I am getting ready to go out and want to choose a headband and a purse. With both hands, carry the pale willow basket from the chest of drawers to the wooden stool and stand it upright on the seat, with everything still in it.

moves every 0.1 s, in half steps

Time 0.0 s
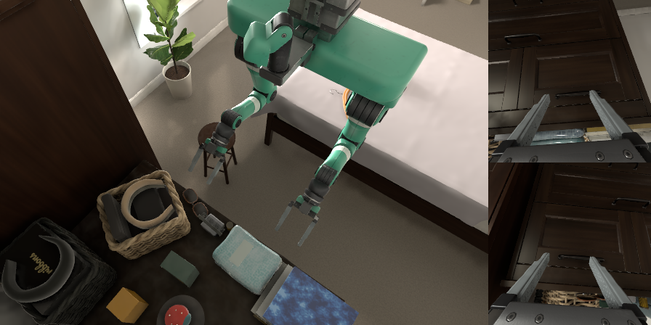C561 R460771381451554432581500442080e525750472 L541771323451554432581500442080e606750414

R500500500500500500460 L500500500500500500460
R503494497499498506460 L503494497494500499460
R506488491496494516460 L509486490484498498460
R512474484493488529460 L517472479472496498500
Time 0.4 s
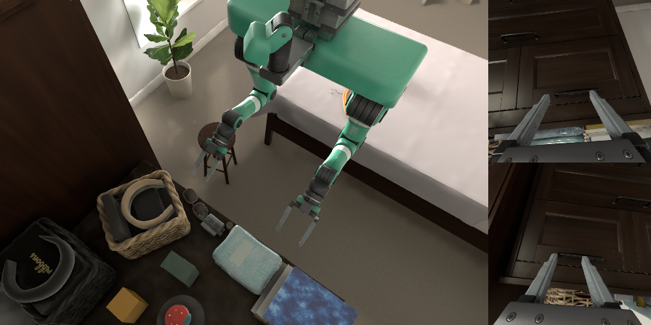C561 R460770380450551430582503443042e525750473 L542770322452551429582497442080e606750414

R518460475490482543460 L526456469458496495500
R529440464487476557465 L534436461445494491460
R540420452482468570500 L537416453431494488460
R553404440478464577500 L536400451421494486460
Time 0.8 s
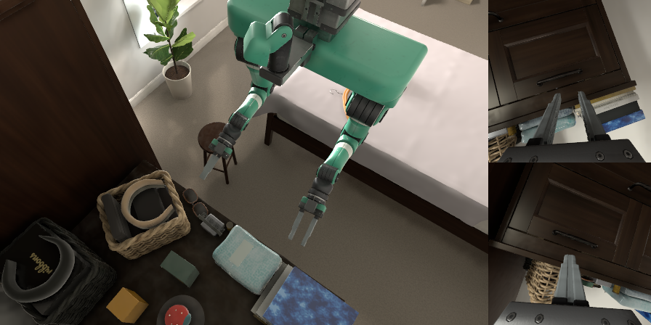C561 R465760374447528420584528454000e523748479 L547759315456527414583475449027e608748418

R563396432475460582500 L533392452416494483465
R572392426475460584500 L529388453415496478500
R579392422473462584500 L522388456416496475500
R584394419473464584500 L521386453416496473500
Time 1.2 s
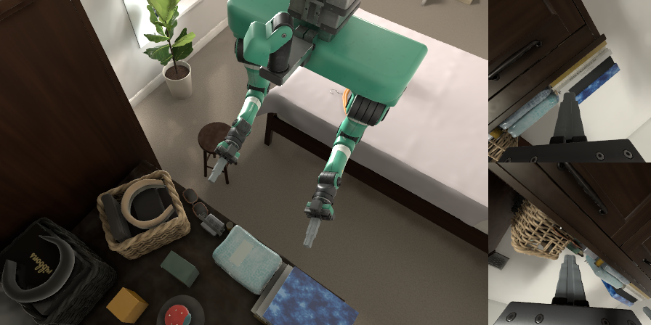C561 R476741362462493408571561466000e519749478 L551740307459489409578445472000e605749419

R585398415473466584500 L517388453417496467500
R582402410476470587500 L514392450419498461500
R579406405478472589500 L510398449422498455500
R574412402481474590500 L508406448424500448500
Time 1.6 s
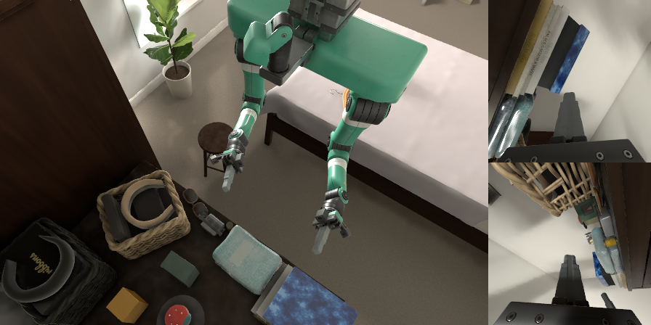C561 R489726348485469406544583465000e514753465 L554724300455461420566425500000e595753409

R566420400485478591500 L505414450427500442500
R556428398489482592500 L503424451433502435500
R548434398491486592500 L501434453438504430500
R540442398497488594500 L498446454443506425500
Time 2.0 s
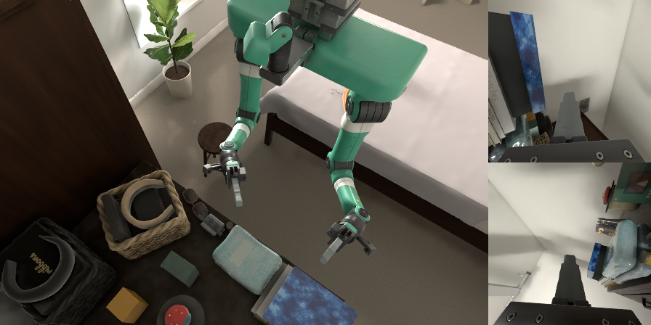C561 R500713329519463409495592461000e508754444 L554709291435451441532413538000e592754389

R529450402501490593500 L500458455448506420500
R520458404508492590500 L502468457453506417500
R510466410512496589500 L505478460460504415500
R501472416517500586500 L507486463465504412500
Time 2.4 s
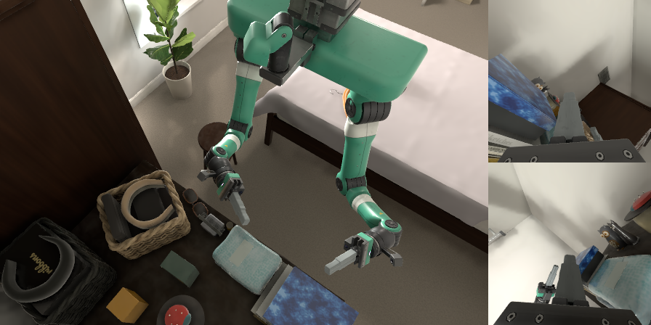C561 R504706313539483409450579464000e499747422 L554704283415473455492421561000e597749366

R491478422522502585500 L510492463470502409500
R483480432526504582500 L516494465474500408500
R476482443533508581500 L522492468476498408500
R471482458534512574500 L525488473481496414500
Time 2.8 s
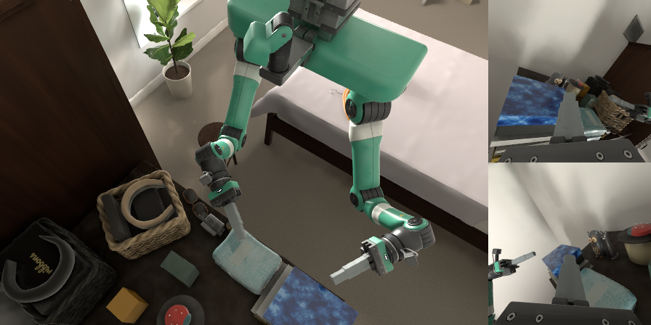C561 R502702302537516408417551475000e493735403 L557703278411514456456446572000e603738348

R471482475535514563500 L524484477482494424500
R474484488530512548500 L520482484487494440500
R480486499525510534500 L514482491490494453500
R485490501517508522500 L510486494495496470500
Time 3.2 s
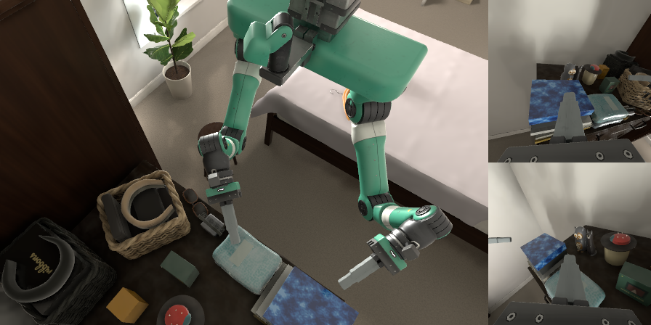C561 R498700300524538411406530487000e493722392 L560700275421538452440469574000e604727336

L505492497498496483500
R498498502
hold
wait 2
B500500499
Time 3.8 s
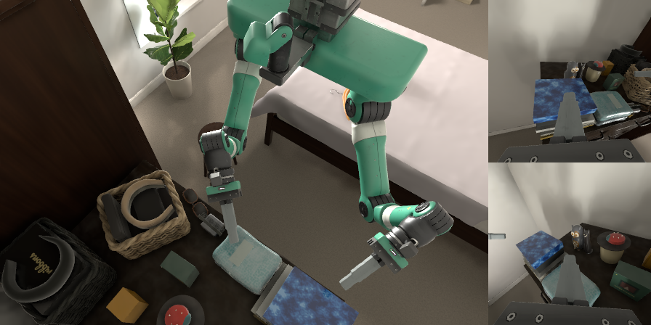C561 R497699300520543412404526490000e493720390 L561699275425543450436474573000e603724334

B499500493
B498501482
B496501469
B495502457
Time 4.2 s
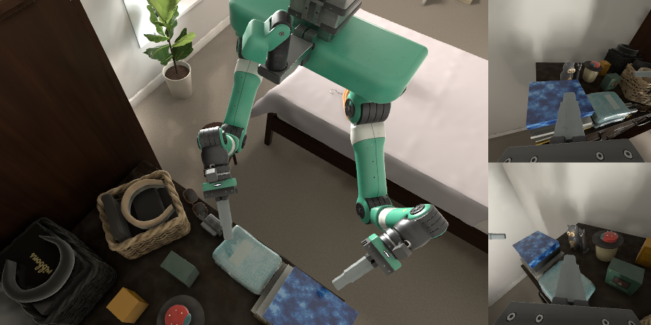C561 R492699303516543411404526495000e493720393 L554699275423543453440474576000e600724332

B494502446
B493503437
B492503430
B492504424
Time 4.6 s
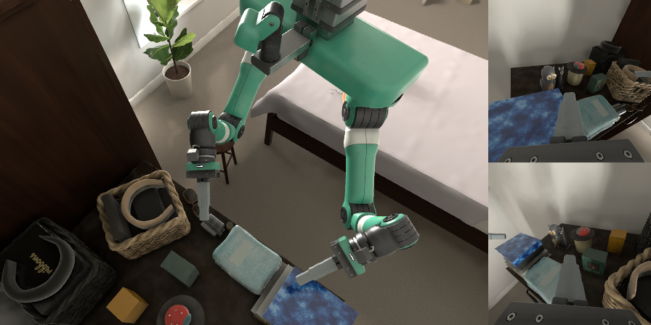C561 R475699317501543410404526512000e491720405 L531699278416543468454474585000e586724327

B491504420
B491504419
B491503420
B492503422
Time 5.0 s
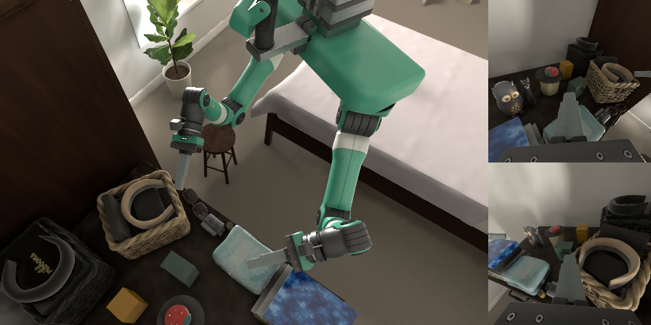C561 R456699339480543412409526533000e492720422 L502699288411543488475474593000e566724323

B492503426
B493503433
B493503442
B494502452
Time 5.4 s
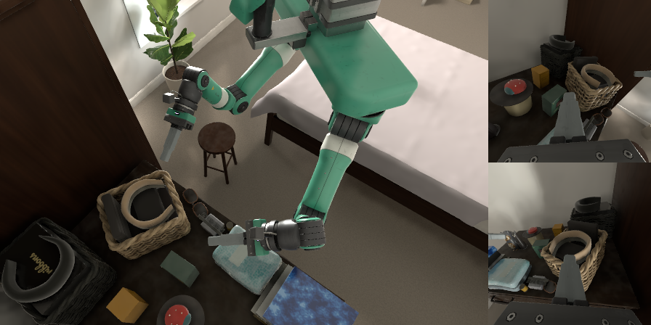C561 R444699361463543417418526550000e496720435 L479699302410543506494474596000e549724324

B496502463
B498501474
B499500487
hold
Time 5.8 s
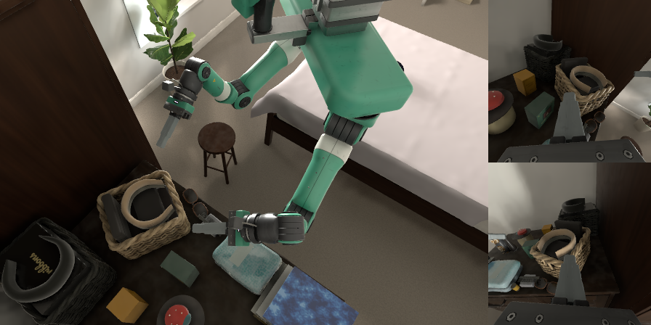C561 R441699370456543421422526557000e498720440 L471699309411543513501474597000e542724325

hold
hold
hold
R484508496 L487508493
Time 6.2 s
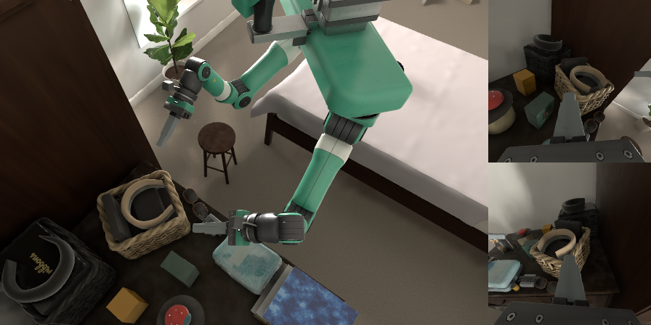C561 R441699371456543421422526557000e498720440 L471699309411543513501474597000e542724325

R467516492 L471516485
R443530487 L449530474
R426540481 L432540466
R419550475 L423552462
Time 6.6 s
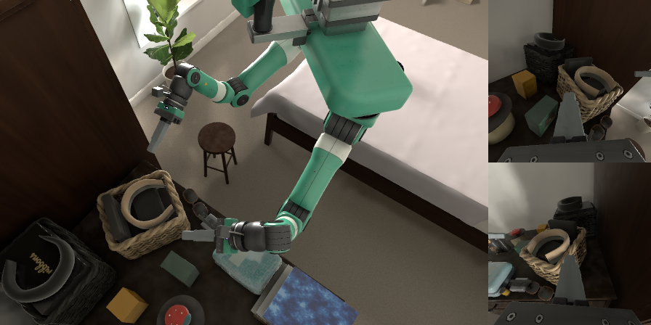C561 R431704368457543421422526557000e496718441 L462704305411543513502474597000e540724326

R418556473 L421558461
R423562470 L421562468
R428564467 L423564476
R441562464 L429562488500500500500
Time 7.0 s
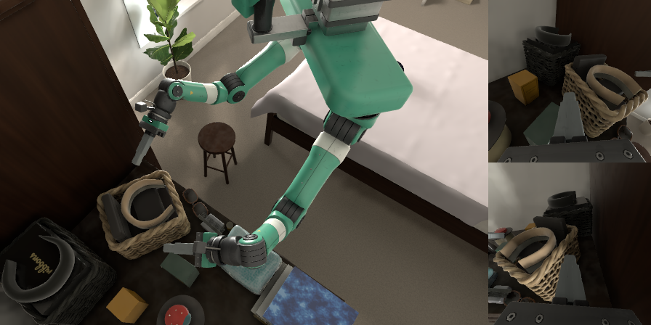C561 R420713364457543421422526557000e493713441 L451713300411543513502474596000e536723328

R455556463 L436556500
R472546463500502500500 L446546510
R486534464 L457534519
R496522470 L468522523
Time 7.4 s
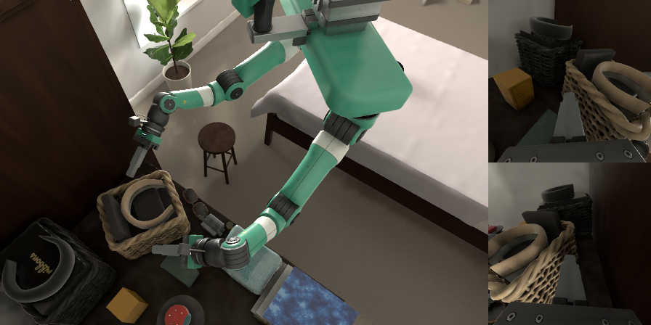C561 R413721358456543421422526557000e491706438 L441721301411543514502474596000e532723331

R501512478 L479514522
R501506486
hold
L500500502
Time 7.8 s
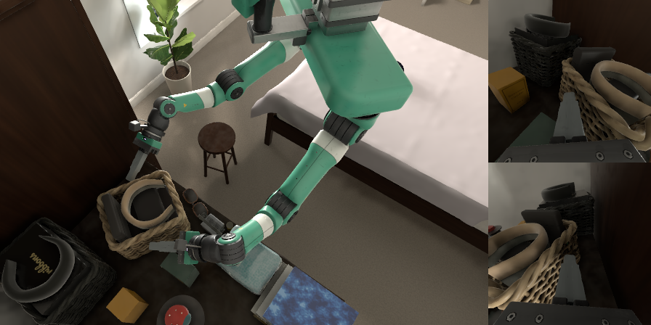C561 R413723355456543421422526557000e491704436 L438723304411543514502474596000e531724333

hold
hold
R503500495 L497500505
R507500485 L493500515
R510500482 L492500519
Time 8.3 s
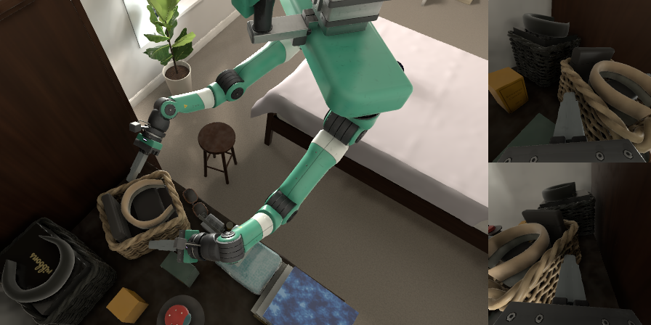C561 R414723353456543421422526557000e491704436 L438723305411543514502474596000e531724334

R507500485 L493500515
R504500491 L496500509
R504500493 L496500509
R504500491 L493500511
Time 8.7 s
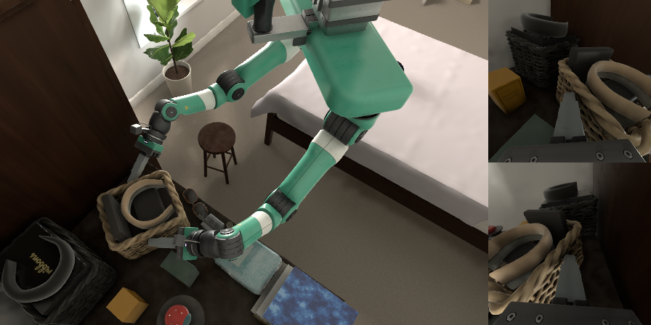C561 R415723352456543421423526558000e492703435 L437723306411543513501474597000e531725335

R507500489 L493500515
R507500487 L492500517
R507500485 L492500517
R509498486 L490496516
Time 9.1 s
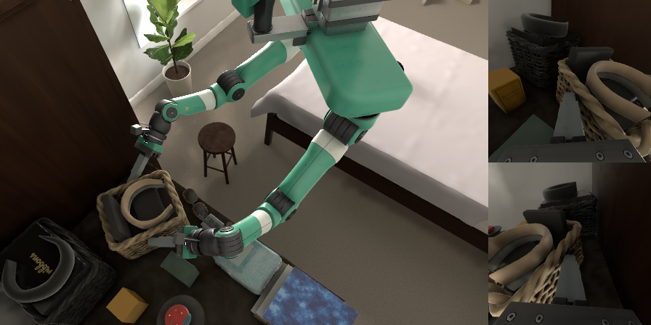C561 R415723352455543422423526558000e492703434 L437723307411543512500474597000e531725335

R509492486 L490492516
R510480484 L490480516
R510466484 L490464516
R510448482 L490448516
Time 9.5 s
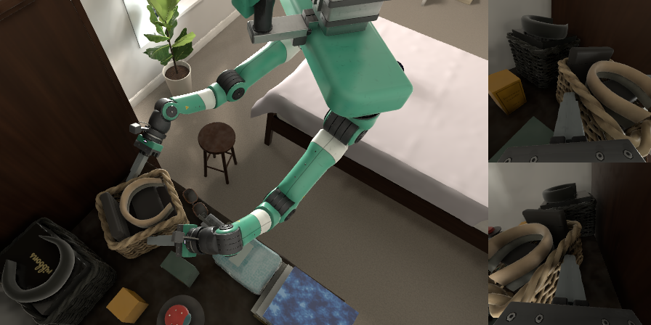C561 R415721352455544423423525559000e492702434 L437720307411544511500475597000e530724335

R512440484 L490440516
R512438484 L490440516
R512444482 L490446516
R510458482 L490458516
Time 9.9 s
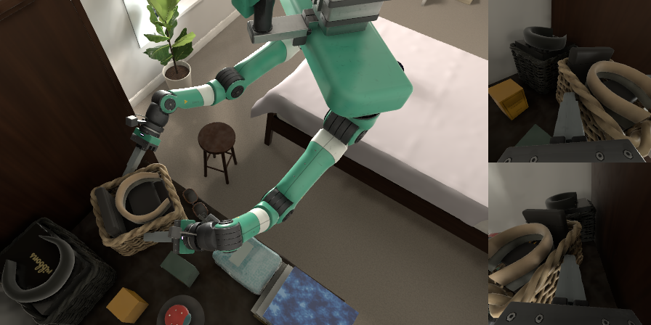C561 R415712352454544423424525559000e491699433 L437712307411544511499475597000e528720333

R510472482
hold
hold
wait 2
B495499500
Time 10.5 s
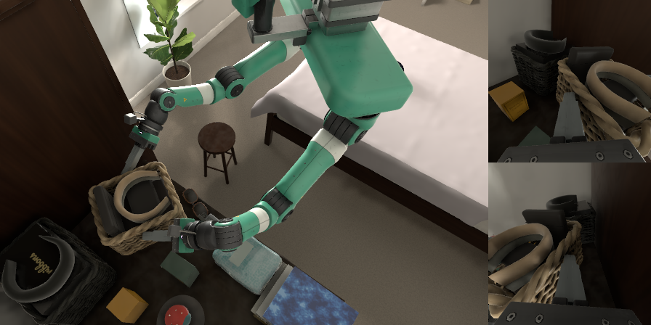C561 R415710351454544423424525559000e491697433 L437710307411544511499475597000e527719332

B485496500
B474493500
B463491500
B454489500
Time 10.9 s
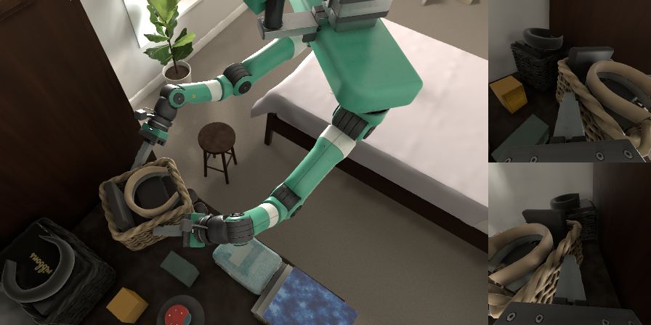C561 R423710356454544423424525559000e500697437 L445710311411544511499475597000e536719337

B446486500
B440485500
B435484500
B432483500
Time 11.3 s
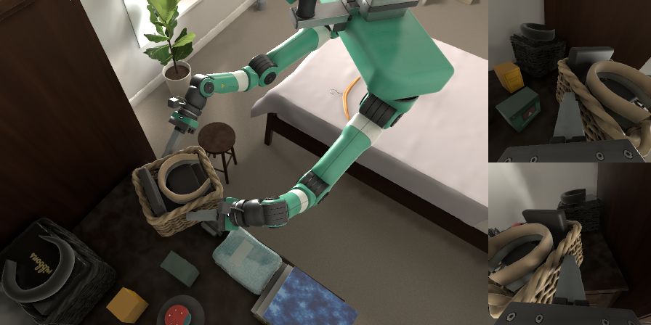C561 R446710367454544423424525559000e522697448 L468710322411544511499475597000e558719348

B432482500
B433483500
B435484500
R512494482 B440485500
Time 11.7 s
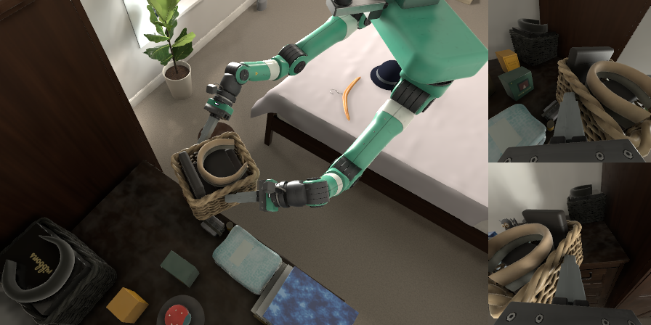C561 R472710380454544423424525559000e548697461 L494710336411544511499475597000e584719361

B446487500
B454489500
B463491500
B473493500
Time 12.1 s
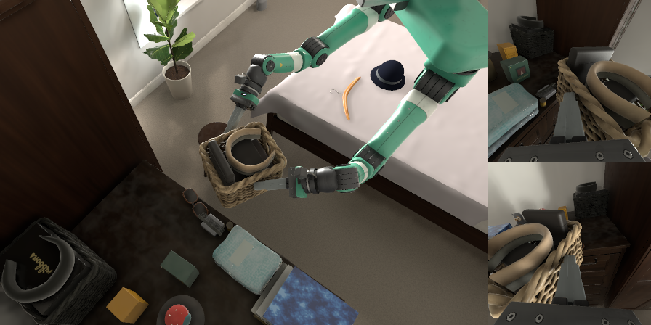C561 R490710389454544423424525559000e566698470 L512710345411544511499475597000e602719370

B484496500
hold
hold
hold
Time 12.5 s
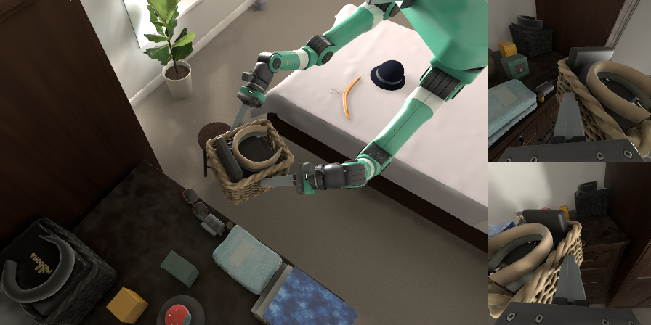C561 R494710391454544423424525559000e570698472 L516710346411544511499475597000e606719372

hold
hold
R516496491 L496496526
R522500501496496499500 L500498535502506502500
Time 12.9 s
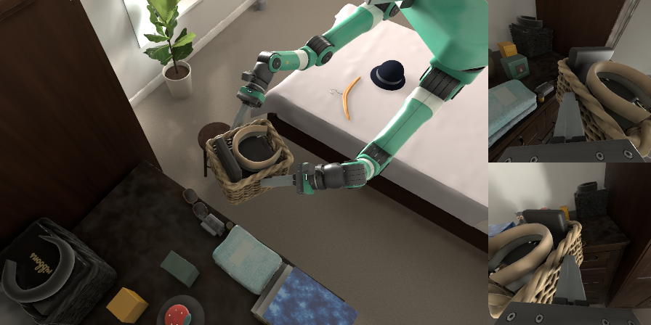C561 R494710391454544423424525559000e570698472 L516710347411544511499475597000e606719372

R527506516496498499500 L503506550502508502500
R528510531496500499500 L500512562502510502500
R528518547496502501500 L499518578502512502500
R527524562496502501500 L496522591502514502500
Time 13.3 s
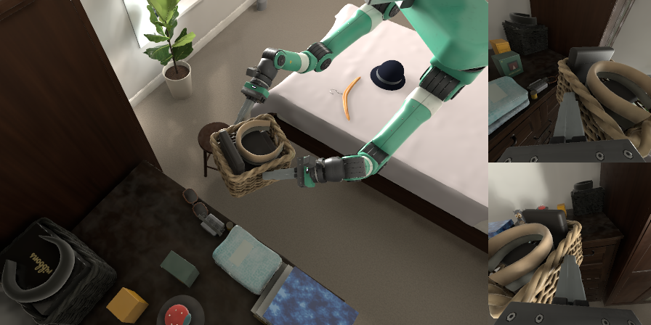C561 R497713400452544424425525562000e572709476 L518713355411544513502475597000e607723375

R527532578496504499500 L494532607503516503500
R527536590496506499500 L489536619503518503500
R525540598496508499500 L488542626503520503500
R524542600496508501500 L487542628503520503500
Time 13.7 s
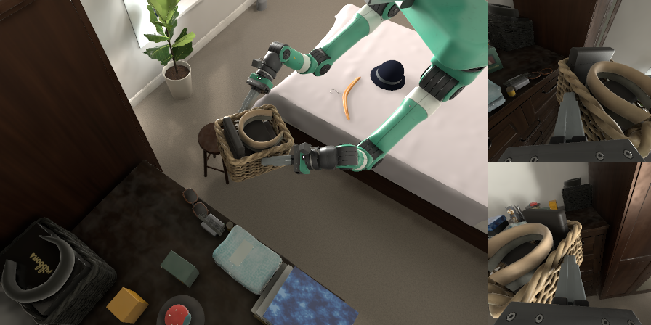C561 R500720418447544428430525567000e577723485 L517720371412544519508475597000e608731384

R524542600496510501500 L487544630503520503500
R524544600496510499500 L485544630503522503500
R522544599496510499500 L487542630502522502500
R522546599496510499500 L485542630502524502500
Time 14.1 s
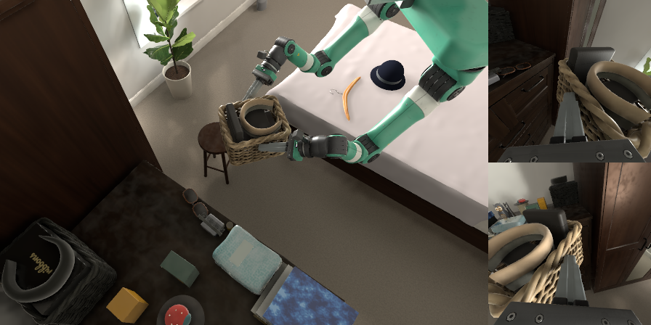C561 R503727435442544432435525572000e584735495 L516727387414544525515475596000e610737393

R524546600496512501500 L484544632503524503500
R524546600496514499500 L484546632504526501500
R525546598498514500500 L484548632504526501500
R525546598498514500500 L486548632504526501500
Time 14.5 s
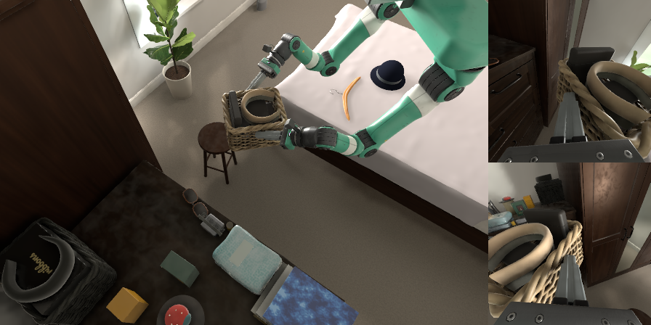C561 R506736457434544439444525579000e593744505 L514736408418544535527476593000e612741401

R527548598498516502500 L486548634504528501500
R527550598496516501500 L488548635504528501500
R527550598496518501500 L485548636504530501500
R527550598496518501500 L487550637504530501500
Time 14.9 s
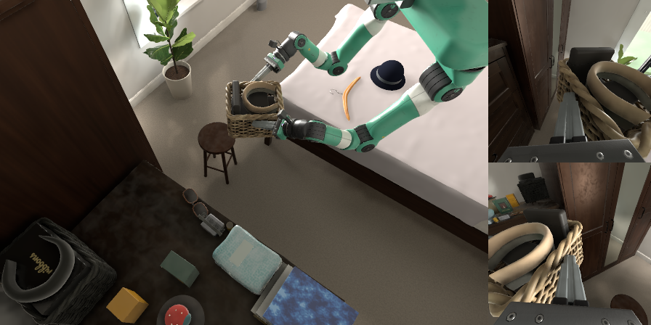C561 R511745477427544448454525585000e605750512 L512745427423544546539476589000e613743408

R531550597496522501500 L489550637504532501500
R532552595496522501500 L489552637504534501500
R536554594496524501500 L491552637504536501500
R537552590498526500500 L489552637504538499500
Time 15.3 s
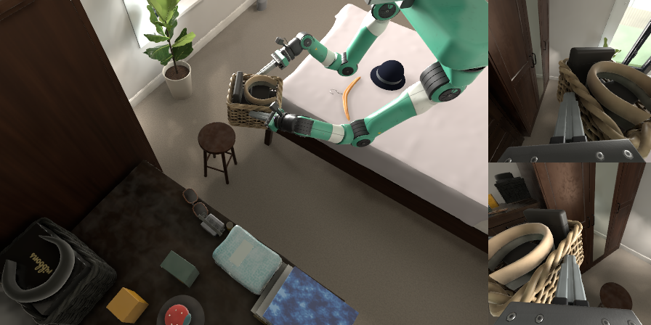C561 R516754496419543460468525591000e619753515 L509754447431544558553476582000e611742413

R537548582498526500500 L495548630504536499500
R533542571498524500500 L498544618504534499500
R530538556496522501500 L499536602504532499500
R525532543496518501500 L500530590504530499500
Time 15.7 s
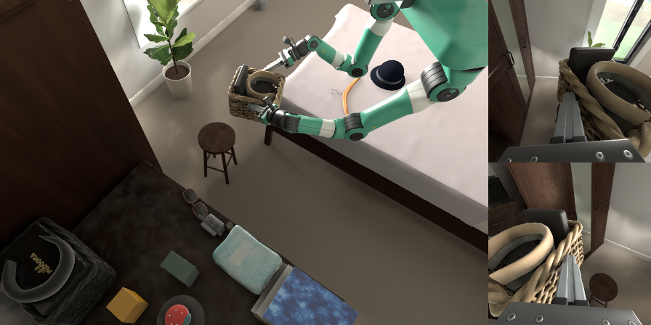C561 R523762510414544474484525596000e631754514 L508762463442544568565475572000e605738417

R520526527496514501500 L502522572504524499500
R515516516498510502500 L505516559504520499500
R507508504 L509510543
hold
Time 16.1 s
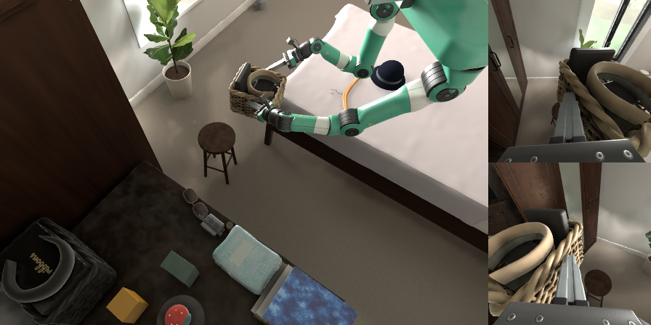C561 R526765515412544481492524597000e637754512 L508765469447544573570475566000e601734419

hold
L507496522
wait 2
B502504495
B507515481
